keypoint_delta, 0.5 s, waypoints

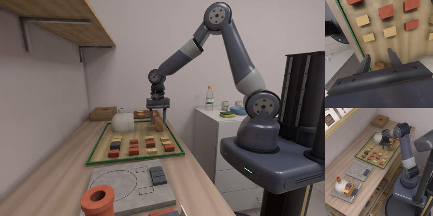R -25 242 757, -1 100 -1, -98 -1 -19, 52. Base. Camera 335, 0 22 98, 100 1 0

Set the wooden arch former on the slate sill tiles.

R499488616500499499500500502 B500500500
